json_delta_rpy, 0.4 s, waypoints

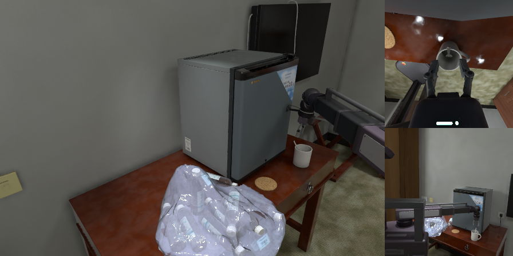R 234 -729 933, 11 -5 -99, -47 -88 -1, 40. Camera 501 423 1488, 20 -88 -43, -98 -21 -4

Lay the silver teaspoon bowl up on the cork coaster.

{"arm": {"position": {"x": -0.4, "y": 0.4, "z": -20.1}, "rotation": {"roll": -0.1, "pitch": -0.2, "yaw": 0.0}}}
